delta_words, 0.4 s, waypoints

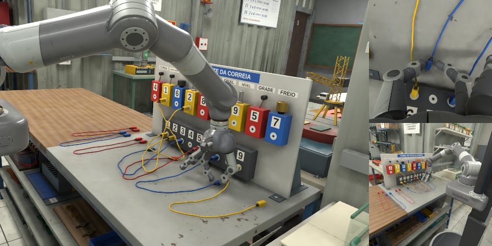R 149 437 928, 7 100 1, -78 5 62, 22, tips 0 -24 176, 30 125 157, 0 22 178, -30 124 157. Base. Camera 467, 2 27 96, 100 -9 0

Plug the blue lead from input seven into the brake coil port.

R left 2 down 6 away 2 tipaway 0 open 1t500500500i500500500m500499500r500500500 B500500500
